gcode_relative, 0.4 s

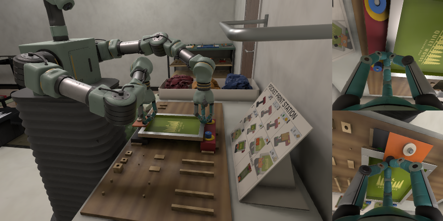R 372 -7 115, 0 1 -100, 28 96 1, 5, tips 0 -8 146, 16 4 143, -6 4 142. L 624 49 97, 0 0 -100, -81 -59 0, 0, tips 0 4 146, 5 -5 146, -5 -5 146. Base. Camera 661 -829 521, -21 90 -39, 98 21 -6

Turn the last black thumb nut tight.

T1 G91 G1 X-0.8 Y1.2 Z0.0 A0.1 B0.1 C27.5 S38.5
T1 M100 (thumb) 0.0 -27.5 3.9
T1 M100 (index) 17.7 10.7 5.4
T1 M100 (middle) -16.2 9.7 5.6
T2 G91 G1 X0.0 Y0.0 Z0.0 A0.0 B0.0 C0.0 S23.2
